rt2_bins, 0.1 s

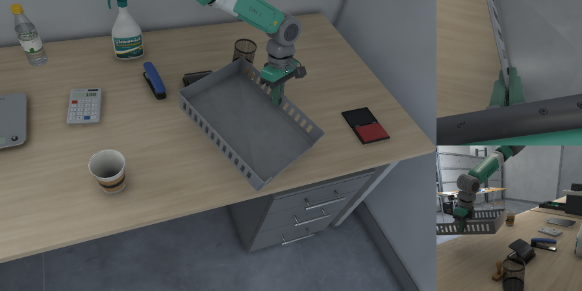R 402 292 140, 25 7 -97, 42 -91 4, 3. Camera 1006 -157 849, -55 25 -80, 30 95 9

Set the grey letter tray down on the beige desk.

0 128 130 111 131 123 129 254
